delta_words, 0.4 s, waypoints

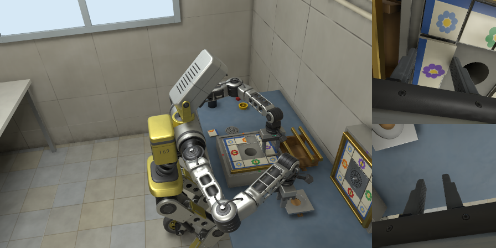R 300 998 765, 0 100 0, 11 0 -99, 28. L 342 1055 1127, 0 100 0, -99 1 -12, 55. Base. Camera 1161, -5 61 79, 100 8 0

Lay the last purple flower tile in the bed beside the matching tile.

R right 0 L right 1 down 13 close 10 B500500500
